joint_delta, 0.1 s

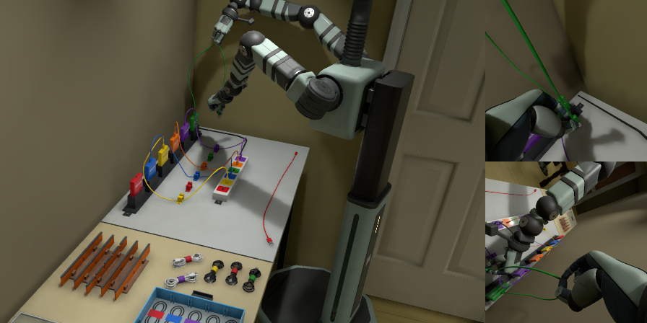R joints 124 9 34 44 -23 -73 -82, 625 -57 420, 32 10 -94, -30 95 0, 0, tips 15 33 91, 16 44 92, 6 38 53, -9 36 47. L joints 115 -9 30 84 15 13 20, 594 -60 146, 4 -39 -92, -100 -5 -2, 0, tips 12 -31 105, 14 -46 106, 5 -37 54, -8 -35 49. Torso joints 769. Base. Camera -464 1590 945, 43 -77 -46, -84 -53 10

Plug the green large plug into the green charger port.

R499481492536504530515500t501508496i501493496m500500500r500500500 L534529501594514559528500t501491497i500509497m500500500r500500500 B500500500
